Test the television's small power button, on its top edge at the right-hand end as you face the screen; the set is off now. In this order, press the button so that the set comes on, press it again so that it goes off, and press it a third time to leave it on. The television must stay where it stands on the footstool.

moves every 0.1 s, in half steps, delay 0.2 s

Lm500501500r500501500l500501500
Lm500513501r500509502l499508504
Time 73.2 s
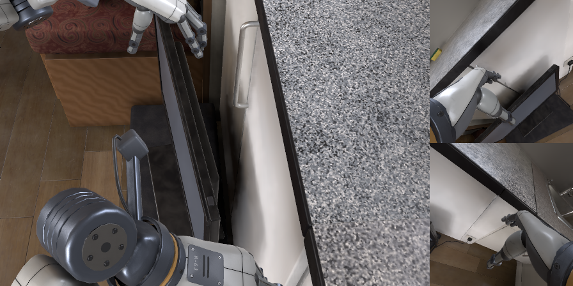C553 R506625292500600499600500499096t515488623i521606624m504606625r487607622l472604602e447602238 L484631399500600499400500501096t515512623i521394624m504394625r487393622l472396602e416628425

Lr499513503l497511505
Lm498511501r496513502l497511505
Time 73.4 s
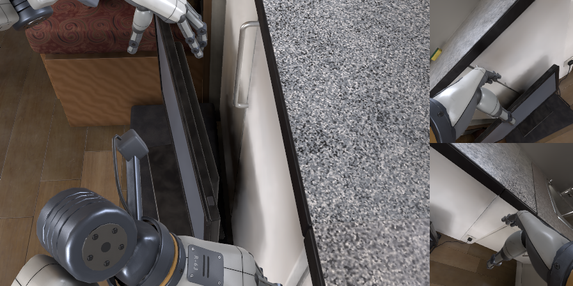C553 R506625292500600499600500499096t515488623i521606624m504606625r487607622l472604602e447602238 L484631399500600499400500501096t515512623i521394624m504395625r487394622l472397603e416628425

Lm499513500r496513501l497511504
Lm500513499r498513501l498512503
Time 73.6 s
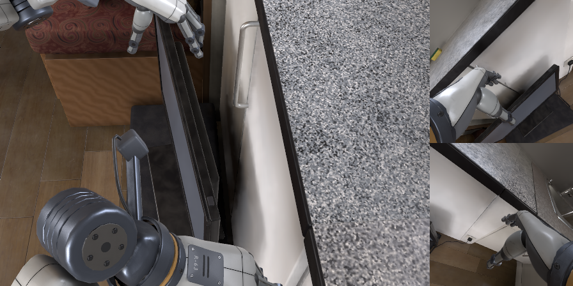C553 R506625292500600499600500499096t515488623i521606624m504606625r487607622l472604602e447602238 L484631399500600499400500501096t515512623i521394624m504405626r487403624l470405607e416628425

Lm502512499r500513500l499512503
Lm501512498r501513499l499512502
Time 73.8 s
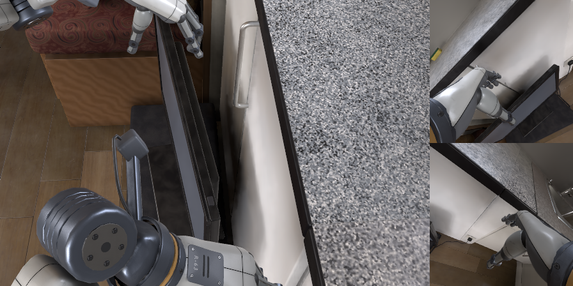C553 R506625292500600499600500499096t515488623i521606624m504606625r487607622l472604602e447602238 L484631399500600499400500501093t515512623i521394624m503413626r484411624l468411609e416628425

Lm501512497r502512499l501511501
Lm500512497r502512498l502511500
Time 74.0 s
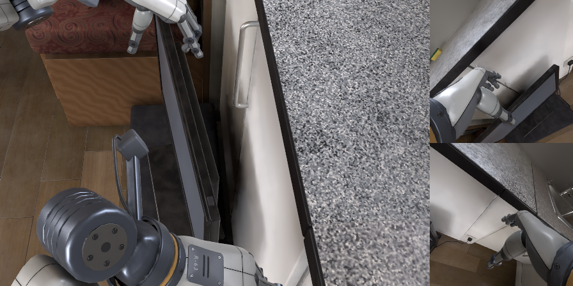C553 R506625292500600499600500499096t515488623i521606624m504606625r487607622l472604602e447602238 L484631399500600499400500501090t515512623i521394624m504420626r484420625l467419611e416628425

Lm500511496r502512497l504510500
Lm500511495r501512497l504510499
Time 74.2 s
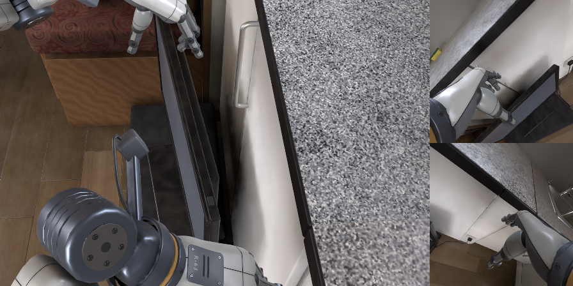C553 R506625292500600499600500499096t515488623i521606624m504606625r487607622l472604602e447602238 L484631399500600499400500501086t515512623i521394624m504429623r485428624l467427611e416628425

Lm500511495r501511496l504510498
Lm500510494r502511495l504510498
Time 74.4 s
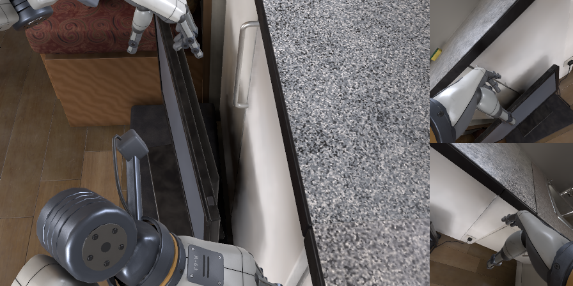C553 R506625292500600499600500499096t515488623i521606624m504606625r487607622l472604602e447602238 L484631399500600499400500501082t515512623i521394624m504436621r486436622l470433611e416628425

L501504491m501510494r502511495l504510497e499498502
L505512477501502503500m501509493r502510494l504509497e502490504
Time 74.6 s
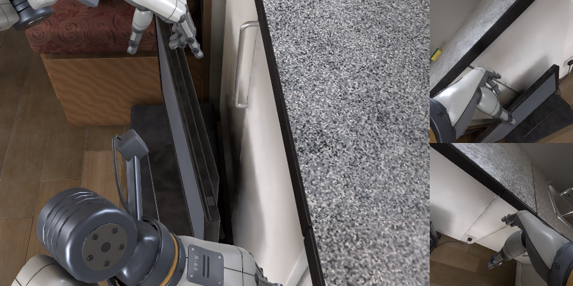C553 R506625292500600499600500499096t515488623i521606624m504606625r487607622l472604602e447602238 L484631399500600499400500501079t515512623i521394624m504443618r487443619l472440610e416628425

L510528454500502507500m500509493r501510494l504509496e518496495
L515544431501504510500m500508493r501510493l504509496
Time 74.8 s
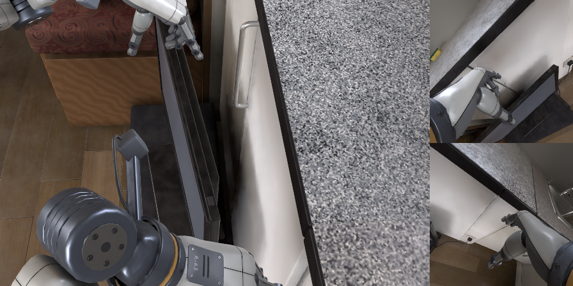C553 R506625292500600499600500499096t515488623i521606624m504606625r487607622l472604602e447602238 L484632397500600499400500502075t515512623i521394624m505449613r488450616l475447608e416628425

L517552416501504510500m499508492r501509493l503509495
L517556414501504510500m500507492r501509492l503508495
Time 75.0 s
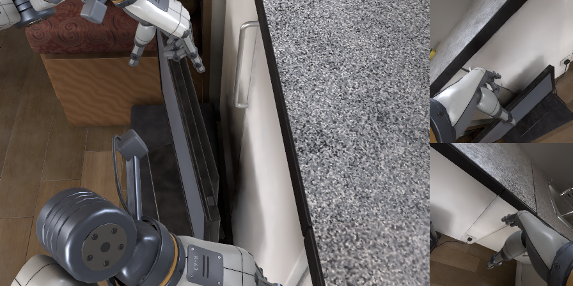C553 R506625292500600499600500499096t515488623i521606624m504606625r487607622l472604602e447602238 L485635392496600500400496503072t515512623i521394624m505455609r489456612l477452606e418627424

L516562418501504513500m500507492r501508492l503508494
L517566421501506513500m501506492r501508492l504508494
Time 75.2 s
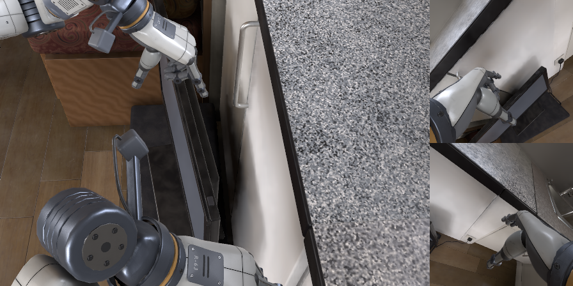C553 R506625292500600499600500499096t515488623i521606624m504606625r487607622l472604602e447602238 L487641382492600500400492504070t515512623i521394624m505460604r490462607l479458603e423629421

L516572425500506512500m501506491r501507491l504507493
L517576432501504510500m500505491r501506491l504506494
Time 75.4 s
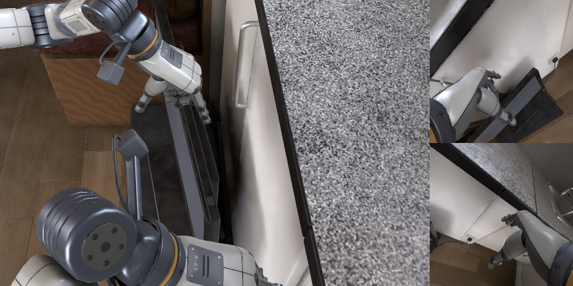C553 R506625292500600499600500499096t515488623i521606624m504606625r487607622l472604602e447602238 L488648374487599501401487506068t515512623i521394624m505464598r490468602l480463599e428633415

L514580445501504510500m500505491r501506491l503503495
L509580459501504510500m500504491r501504492l503502496
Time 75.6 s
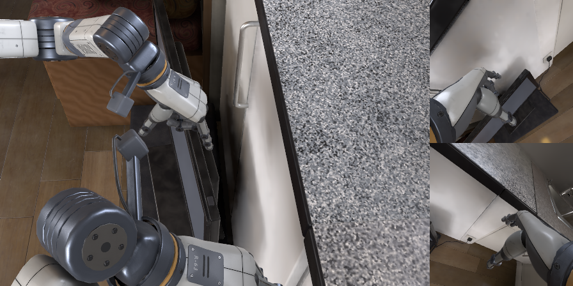C553 R506625292500600499600500499096t515488623i521606624m504606625r487607622l472604602e447602238 L490656366483599501402483508066t515512623i521394624m506468593r491472596l481468595e431636410

L507568474500504507500m500502493r500503493l503501497
L505548489500504504500m500500495r500501495l503501497
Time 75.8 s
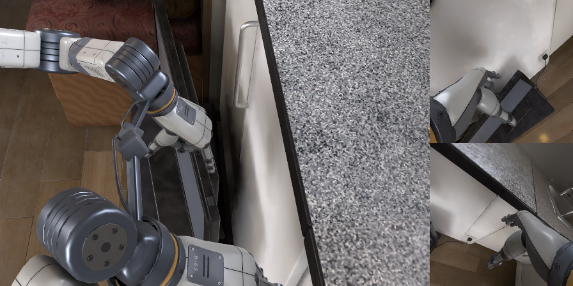C553 R506625292500600499600500499096t515488623i521606624m504606625r487607622l472604602e447602238 L491664360479598502403479510065t515512623i521394624m505471587r492476591l482471592e433639405

L501524498m500499496r500501495l503500497
Lm500499497r500500496l503500497
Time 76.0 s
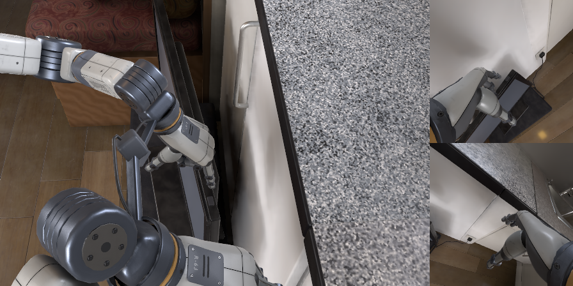C553 R506625292500600499600500499096t515488623i521606624m504606625r487607622l472604602e447602238 L492671358477597503403476511064t515512623i521394624m505472582r492477587l482472590e433642403

L500500500m500499497r500500496l502500497
Lm500498497r500500496l502500497
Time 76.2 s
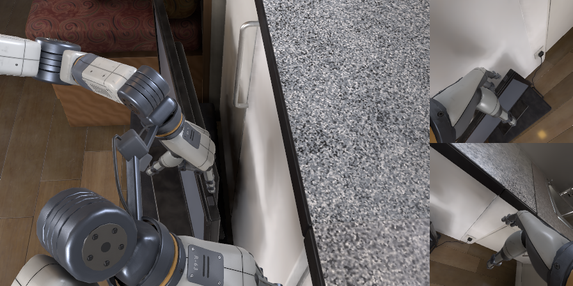C553 R506625292500600499600500499096t515488623i521606624m504606625r487607622l472604602e447602238 L492673358476597503404476512064t515512623i521394624m505471580r492477585l482472587e432643402

L500500500m500498497r500500496l503500497
L499510497m500498497r500499496l503500497
L497524493m500498497l503500497
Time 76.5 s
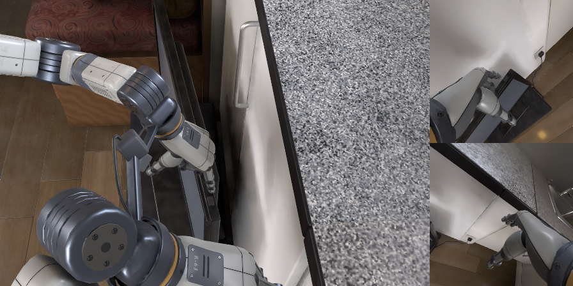C553 R506625292500600499600500499096t515488623i521606624m504606625r487607622l472604602e447602238 L492673358476597503404476512065t515512623i521394624m505470577r492477581l482473584e432643402

L497532493m500498497r499499497l502500497
L499534497m500498497r499499497l502500497
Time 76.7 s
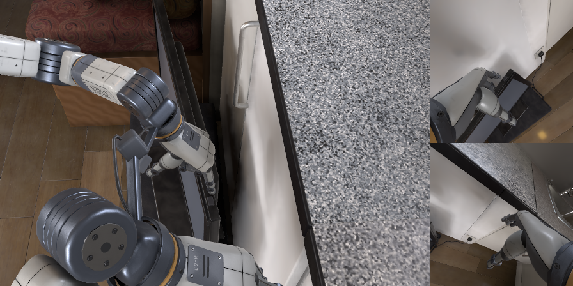C553 R506625292500600499600500499096t515488623i521606624m504606625r487607622l472604602e447602238 L492675357476597503404476512066t515512623i521394624m505469575r493476579l482473583e432643402

L500528500m500498497r499499497l502500497
L500524500m500498497r499499497l502499497
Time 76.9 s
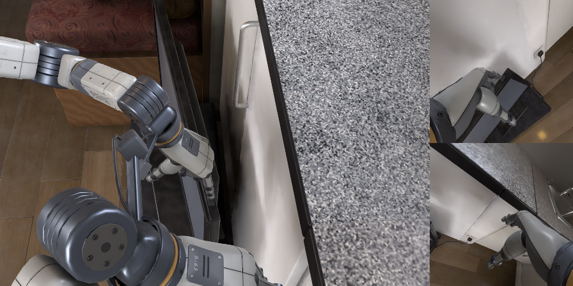C553 R506625292500600499600500499096t515488623i521606624m504606625r487607622l472604602e447602238 L491678356476597503404476511066t515512623i521394624m505467573r492476577l482473581e431644402

L499516502m500498497r500499497l502499497
Lm500498497r500498497l502499497
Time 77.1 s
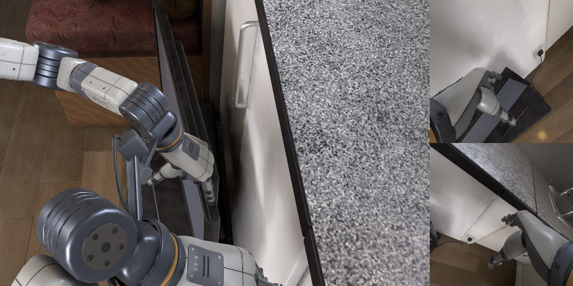C553 R506625292500600499600500499096t515488623i521606624m504606625r487607622l472604602e447602238 L491681356476597503404476512067t515512623i521394624m505466571r492475575l482474579e430645402

Lm500498497r500498497l502500496
Lm500498498r499498497l502500496
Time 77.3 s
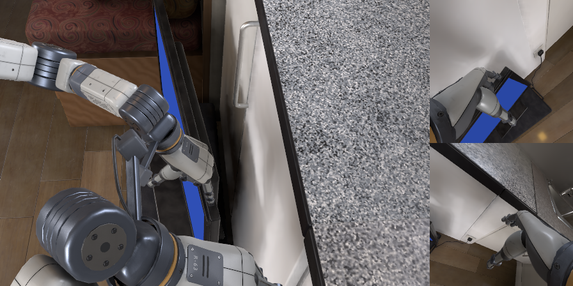C553 R506625292500600499600500499096t515488623i521606624m504606625r487607622l472604602e447602238 L491682356477597502403477512068t515512623i521394624m505465569r492474573l482473577e429646402

Lm500497498r499498497l502499496
L500498500m500497498r499498497l502499496
L502488501m500498498r499498497l502499497
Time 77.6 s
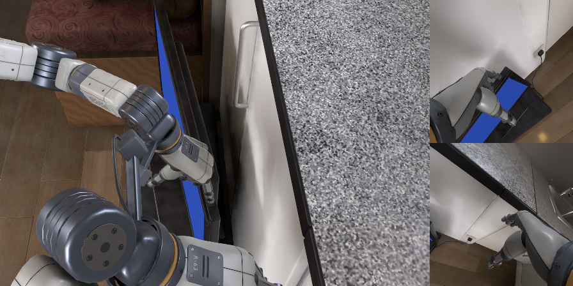C553 R506625292500600499600500499096t515488623i521606624m504606625r487607622l472604602e447602238 L491682356477597502403477512069t515512623i521394624m505463566r492472570l482473574e429646402

L502482501r499498497l502499496
L502484501r499498497
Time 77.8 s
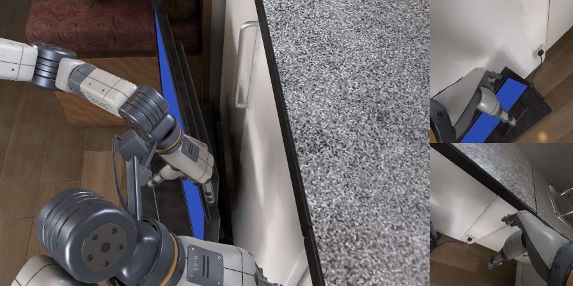C553 R506625292500600499600500499096t515488623i521606624m504606625r487607622l472604602e447602238 L491682356477597503403477512070t515512623i521394624m505460565r492471567l482472572e429646402

L500494500r500498498l501499497
L500508500r500498498l501499497
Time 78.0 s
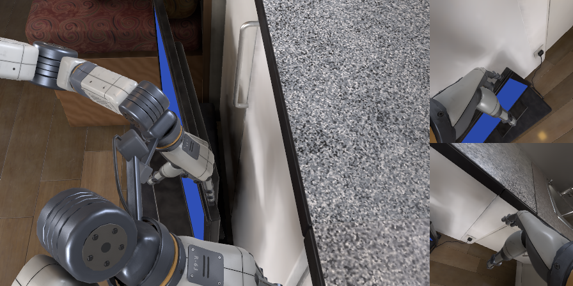C553 R506625292500600499600500499096t515488623i521606624m504606625r487607622l472604602e447602238 L492680357476597503404476512070t515512623i521394624m505460564r491470565l482472570e430645402

L500516500r499498498l501499497
L500520500r499498498l501499497
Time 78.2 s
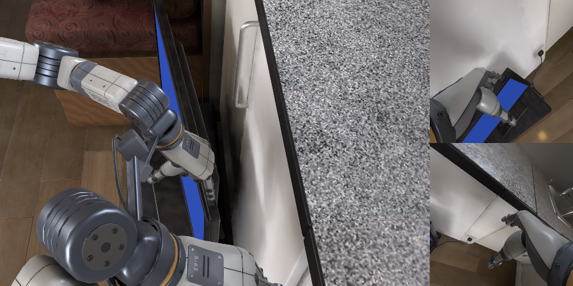C553 R506625292500600499600500499096t515488623i521606624m504606625r487607622l472604602e447602238 L492679357476597503404476511070t515512623i521394624m505460564r491468564l482471568e430645402

L500516500r499497498l501499497
Lr500497498l501499497
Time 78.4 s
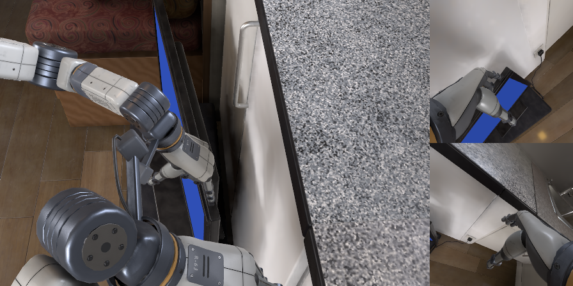C553 R506625292500600499600500499096t515488623i521606624m504606625r487607622l472604602e447602238 L492681357476597503404476512070t515512623i521394624m505460564r491467562l481471567e430645402

Lr500497498l501498497
Ll501498497
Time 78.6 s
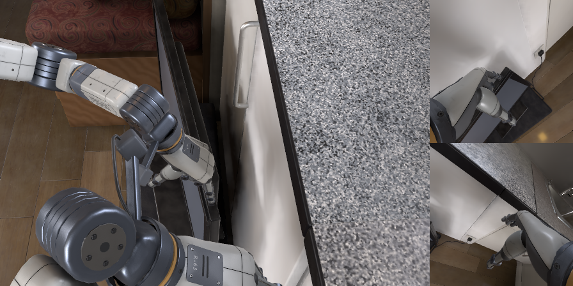C553 R506625292500600499600500499096t515488623i521606624m504606625r487607622l472604602e447602238 L492682357477597502403477512070t515512623i521395624m505460564r491465561l481470565e429646402

Ll501498497
L499500502l500498497
L499488502
L500482500l500498497
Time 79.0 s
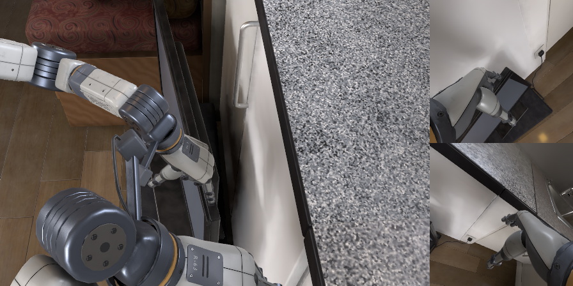C553 R506625292500600499600500499096t515488623i521606624m504606625r487607622l472604602e447602238 L492682357478597502403477512070t515512623i521395624m505460564r491463559l481468562e429646402

L500482500
L500494500l500498498
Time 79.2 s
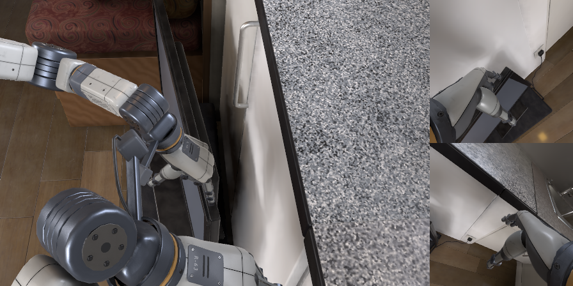C553 R506625292500600499600500499096t515488623i521606624m504606625r487607622l472604602e447603238 L492681357477597502403477512070t515512623i521394624m505460564r491463559l480467560e429645402

L500508500l500498498
L500518500l500498498
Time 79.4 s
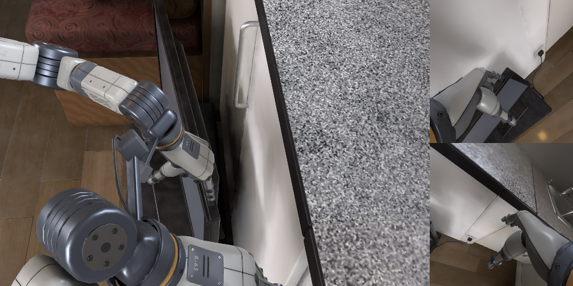C553 R506625292500600499600500499096t515488623i521606624m504606625r487607622l472604602e447602238 L492679357477597503404476512070t515512623i521394624m505460564r491463559l480466558e430645402

L500520500l500498498
L500514500l500498498
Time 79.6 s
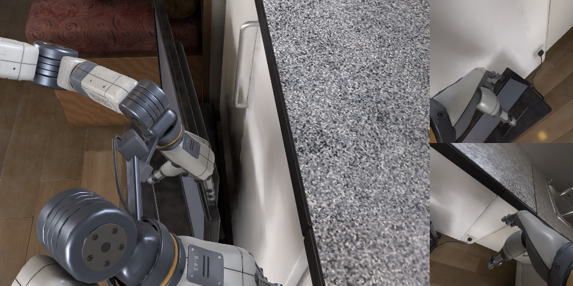C553 R506625292500600499600500499096t515488623i521606624m504606625r487607622l472604602e447602238 L492680357476597503404476511070t515512623i521394624m505460564r491463559l480465557e430645402

L500508500
hold
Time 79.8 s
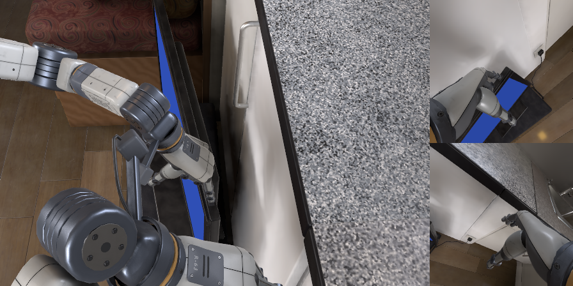C553 R506625292500600499600500499096t515488623i521606624m504606625r487607622l472604602e447602238 L492682357476597503404476512070t515512623i521394624m505460564r491463559l479464556e429646402

hold
L499488502t500498501i500502501m500500522r499502520l502504514
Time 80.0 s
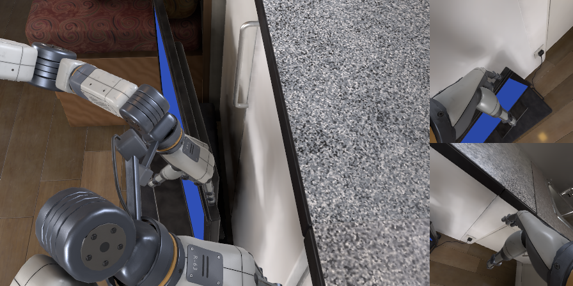C553 R506625292500600499600500499096t515488623i521606624m504606625r487607622l472604602e447602238 L492682357477597502403477512070t515512623i521395625m505460564r491463559l479462555e429646402

L498466503t501500500i501499500m499467557r498480554l500493541
L497432512t500501500m499432557r495431559l495458552
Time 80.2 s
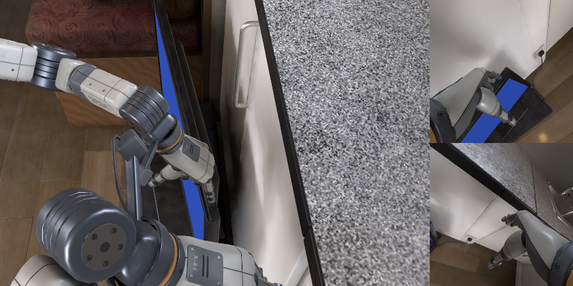C553 R506625292500600499600500499096t515488623i521606624m504606625r487607622l472604602e447602238 L492682357477597502403477512069t515512623i521395624m505460565r491463560l479463555e429646402

L495406523t500501500r498430538l491430531
L495404535i500499500l494447508
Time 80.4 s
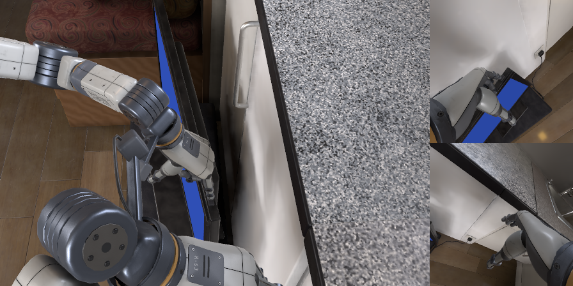C553 R506625292500600499600500499096t515488623i521606624m504606625r487607622l472604602e447603238 L491677357477597503404476512075t516512623i521395625m505448608r489458600l480464585e430645402

L494416539r501485498l498475495
L494444532m500498499r500495499l499491495
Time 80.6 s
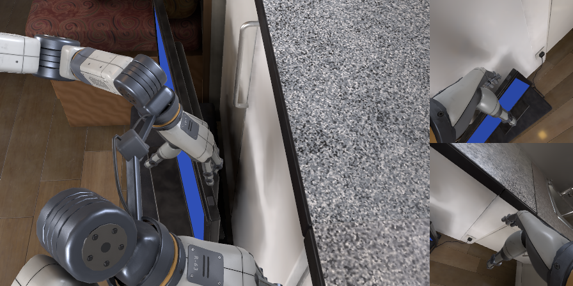C553 R506625292500600499600500499096t515488623i521606624m504606625r487607622l472604602e447602238 L491666360477597503403477512096t515512623i522395625m504398627r487401623l473412609e432642404

L496468521e504472519
L498484511e502480515
